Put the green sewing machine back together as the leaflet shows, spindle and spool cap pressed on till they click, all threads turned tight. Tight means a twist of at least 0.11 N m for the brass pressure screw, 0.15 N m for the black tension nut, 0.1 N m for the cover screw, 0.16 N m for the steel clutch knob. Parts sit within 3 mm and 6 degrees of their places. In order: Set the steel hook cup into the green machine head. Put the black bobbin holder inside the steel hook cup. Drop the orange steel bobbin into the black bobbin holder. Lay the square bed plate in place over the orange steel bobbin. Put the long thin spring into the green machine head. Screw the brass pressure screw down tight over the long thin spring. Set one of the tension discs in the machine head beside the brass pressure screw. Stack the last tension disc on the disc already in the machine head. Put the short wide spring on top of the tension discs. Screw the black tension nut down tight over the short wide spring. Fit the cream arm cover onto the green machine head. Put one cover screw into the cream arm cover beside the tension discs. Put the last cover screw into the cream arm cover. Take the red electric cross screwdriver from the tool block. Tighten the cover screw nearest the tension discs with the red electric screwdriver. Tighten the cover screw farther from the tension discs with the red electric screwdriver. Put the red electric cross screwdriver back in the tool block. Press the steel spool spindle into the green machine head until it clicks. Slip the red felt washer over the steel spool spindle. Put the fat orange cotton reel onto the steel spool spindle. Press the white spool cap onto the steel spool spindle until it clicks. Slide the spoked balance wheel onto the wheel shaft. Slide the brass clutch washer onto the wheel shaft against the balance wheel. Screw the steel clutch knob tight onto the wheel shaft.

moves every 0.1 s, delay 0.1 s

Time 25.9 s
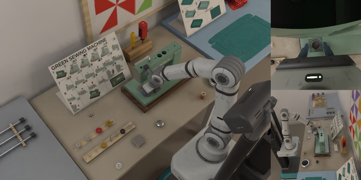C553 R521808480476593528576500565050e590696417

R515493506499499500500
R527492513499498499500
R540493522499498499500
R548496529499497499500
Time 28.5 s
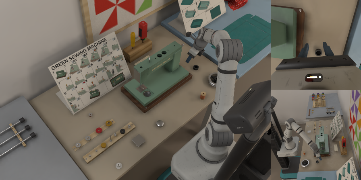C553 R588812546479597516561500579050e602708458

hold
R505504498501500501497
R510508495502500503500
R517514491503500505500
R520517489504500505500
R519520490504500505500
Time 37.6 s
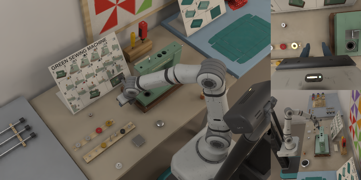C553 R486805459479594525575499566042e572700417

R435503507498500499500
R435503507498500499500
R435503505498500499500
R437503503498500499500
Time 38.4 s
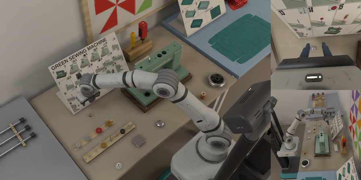C553 R438807462483596520576500565042e534725426

R493500501500499500500
hold
hold
hold
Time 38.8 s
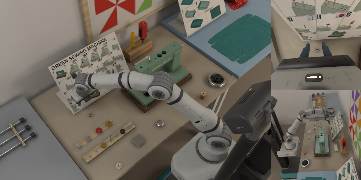C553 R434808463483597520575500566042e531729426

hold
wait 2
R503504497501500501492
R506509494502500502500
R509515490503500503500
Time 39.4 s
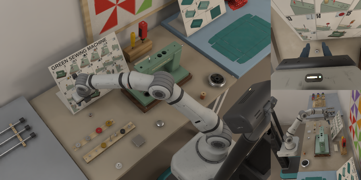C553 R435809462482596521575500566042e531728426

R510519488503500503500
R511522486503500503500
R511522486504500503500
R510523489503500503500
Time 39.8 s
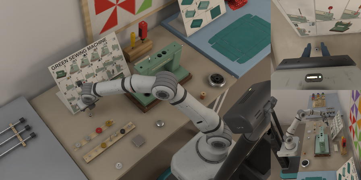C553 R439817457478594525575500566034e534724423

R508521492502500502500
R505515495501500501500
R502509497
hold
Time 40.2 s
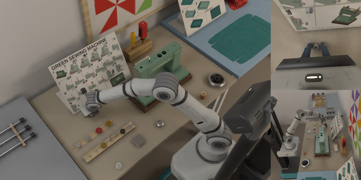C553 R442824454476593528575500566034e534723421

hold
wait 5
R500500500500500500466
hold
hold
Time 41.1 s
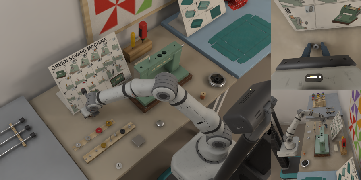C553 R442825454476593528575500566034e534724421

hold
hold
hold
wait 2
R500494500
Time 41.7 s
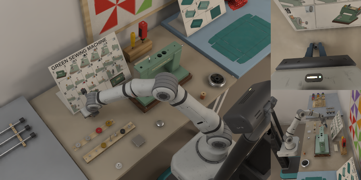C553 R442825454476593528575500566019e534724421

R501488500
R502486501
R507487503
R519484507
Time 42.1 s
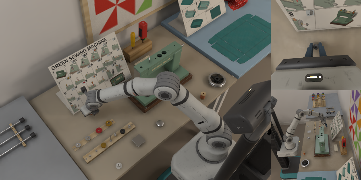C553 R442821455476593528575500566019e536722421

R534477511
R547475514
R554478515
R558481512
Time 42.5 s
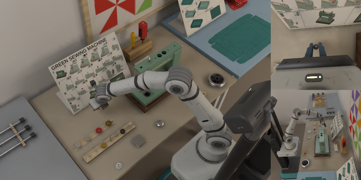C553 R457812459475593528575501566019e547713421

R559482509
R560483505
R560485502
R561488499
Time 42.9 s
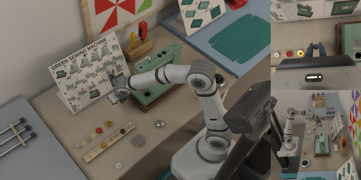C553 R481805463475593528575500566019e566702419

R561490499
R557495504
R551499512
R543505525
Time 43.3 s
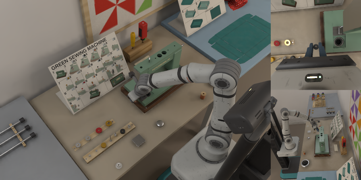C553 R505802463475593528575500566019e586696414

R537508534
R527509536
R517508531
R509506522
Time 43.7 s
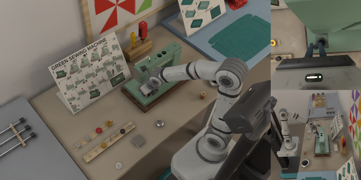C553 R518805476475593527575500566019e592695415

R505504514
hold
R500500502
hold
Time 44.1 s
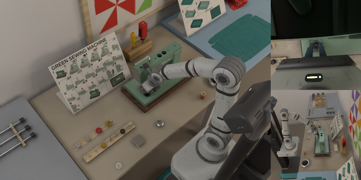C553 R520806481476593528575500566019e591696417

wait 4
R500501500
R500503500
R500504500
R500505500
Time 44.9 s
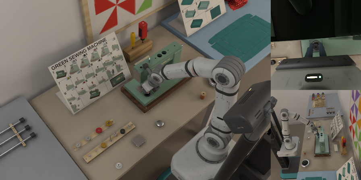C553 R520807481476593528575500566019e590696417

R500506499
R500506499
R500506500
R500506500
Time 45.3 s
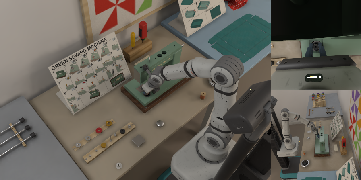C553 R520809481476593528575500566019e589696418

R500505500
R500504500
hold
R500501500
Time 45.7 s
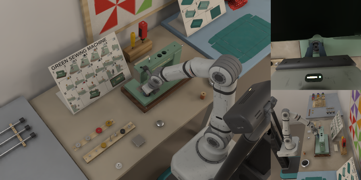C553 R520812481476593528575500566019e588696419

hold
hold
R500500500500500500510
R500500500500500500505
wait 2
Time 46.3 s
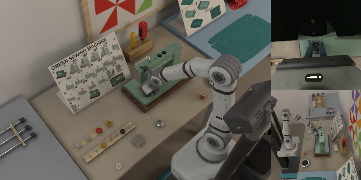C553 R520812481476593528575500566025e587696420

hold
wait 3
R502494498
R503489496
R503487494
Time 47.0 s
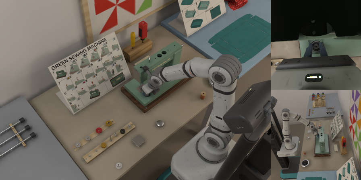C553 R520811481476593528575500566024e588696419

R501489490
R495490476499500499500
R490490460498500499500
R483495447498500498500
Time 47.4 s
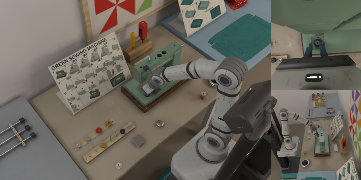C553 R520806476476593527575500566024e592695415

R480500440497500498500
R478505436497500497500
R479507435497500498500
R479511436497500498500
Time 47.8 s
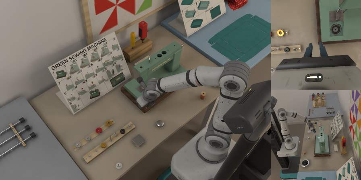C553 R512806453479595525575499566024e594695410

R480513438496500498500
R484514448497500498500
R488513460497500499500
R492510475498500499500
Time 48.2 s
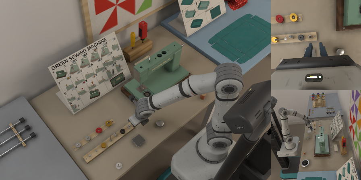C553 R505810428482596522576499565024e587696408

R495507486
R498504494
hold
hold
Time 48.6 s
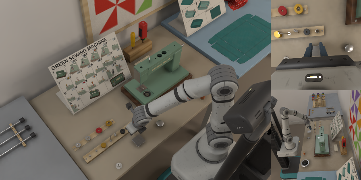C553 R502813421483596520576500565024e583696407

hold
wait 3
R500500499500500500540
R501502498500500501540
R503505496501500501540
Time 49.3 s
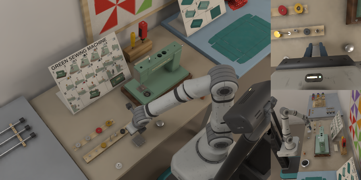C553 R502813421483596520576500565024e583696407

R506508493503499502540
R509513490504500503500
R511517488505500504500
R510518488504500504500
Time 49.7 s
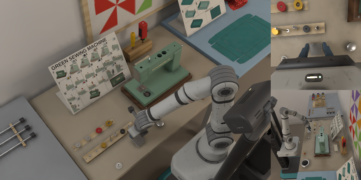C553 R504817418480595523575500566052e583696406

R507517490503500504500
R504511495502500502500
R501506498
R500502500
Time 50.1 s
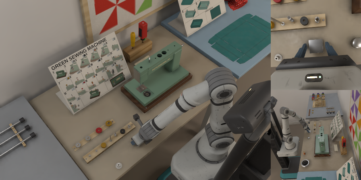C553 R507823414475593528575500566065e580697404

hold
hold
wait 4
R500500500500500500460
R500500500500500500460
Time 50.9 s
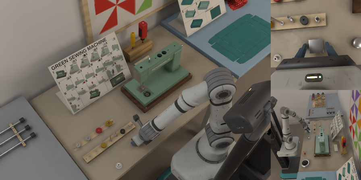C553 R507824414476593528575500566065e580697404

R500500500500500500460
R500500500500500500460
R500500500500500500490
R500500500500500500490
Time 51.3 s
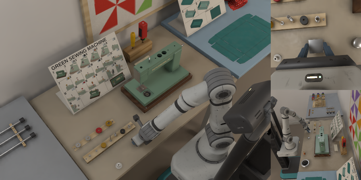C553 R507824414476593528575500566051e580697404

R501500500500500500490
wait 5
R500494500
R500488500
R500485502
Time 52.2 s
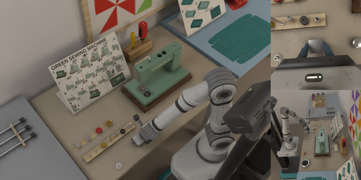C553 R508822414476593528575500566051e580697404

R501485507
R503481521
R506475535
R509474548
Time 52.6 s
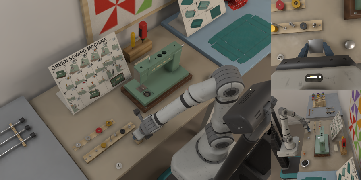C553 R508816420476593528575500566051e587696405

R511476554
R512480558
R512482559
R512486560
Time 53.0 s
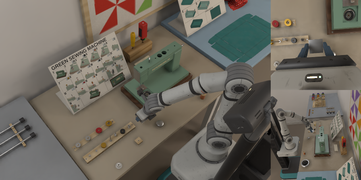C553 R513806442475593527575501566051e597694408

R512490560
R512496561
R511501559
R509505550
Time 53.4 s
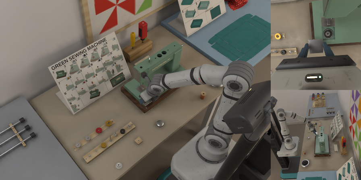C553 R518803466475593528575500566051e597694410

R506507538
R503506524500500500500
R502505514
hold
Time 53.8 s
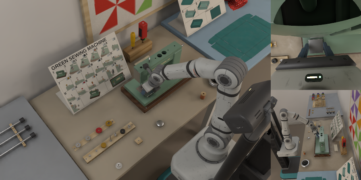C553 R520806480476593527575500566051e592695416

hold
R500500500
hold
hold
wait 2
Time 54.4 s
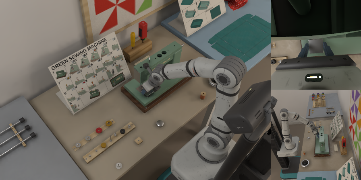C553 R520806481476593528575500566051e591696417

R500500500
R500502500
R500504500
R500506500
R500506500
R500506500
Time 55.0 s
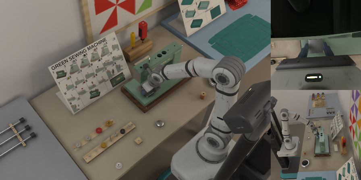C553 R520808481476593528575500566051e590696418

R500505500
R500503500
R500502500
R500502500
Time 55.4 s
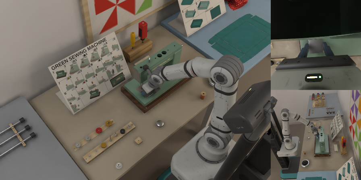C553 R520810481476593528575500566051e589696419

R500502500
hold
hold
R500500500500500500510
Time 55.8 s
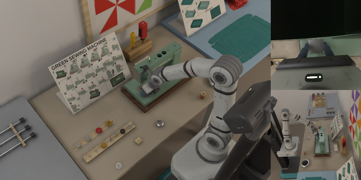C553 R520811481476593528575500566051e588696419

R500500500500500500507
hold
hold
hold
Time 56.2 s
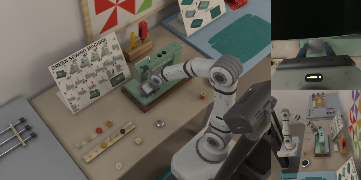C553 R520811481476593528575500566058e588696419

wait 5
R502495498
R503490497
R503488495500501500500
R500491494499503500500
R495493486497506499500
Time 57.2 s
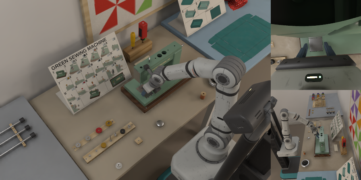C553 R521807480476593528576500565058e591696417

R488493476496509498500
R478495464494514498500
R469498458492518497500
R462500456490520497500
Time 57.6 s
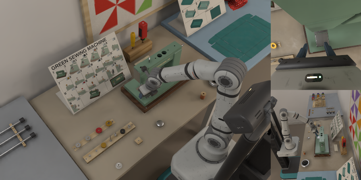C553 R516805471481595526583502555058e591695415

R459501456489521497500
R458502456489522497500
R458503457490522497500
R458505456490521497500
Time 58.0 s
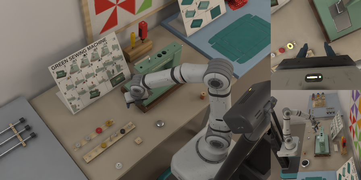C553 R500805453491598516596504528058e579698416

R460506457490520497500
R466507463491517498500
R474506472493513498500
R484504482495509499500
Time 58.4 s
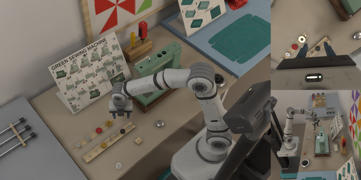C553 R485807436499600505600501501058e564703415

R490502489497505500500
R496501495
R498500498499501500500
hold
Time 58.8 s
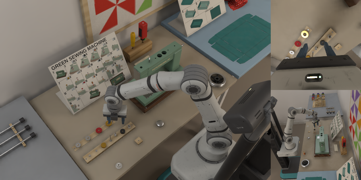C553 R480808431500600501600500492058e560705415

hold
hold
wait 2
R500501499500500500466
R500502498
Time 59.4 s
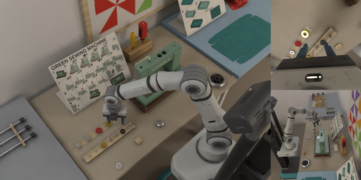C553 R480808431500600500600500491058e559705415

R499505493
R499507489
R498512482
R498516479
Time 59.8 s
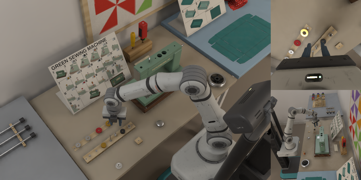C553 R479810428500600500600500491029e558705414

R498520480
R498519485
R499514491
R500508496
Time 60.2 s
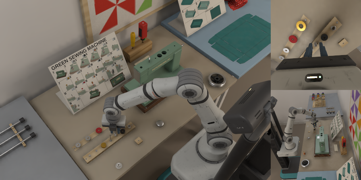C553 R479817421501600500600499491024e555707412

hold
hold
hold
hold
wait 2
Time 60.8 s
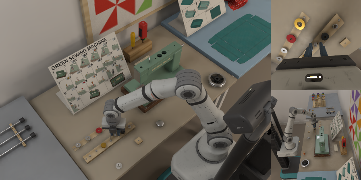C553 R479819420500600500600500491024e554708411

hold
R500500500500500500476
hold
hold
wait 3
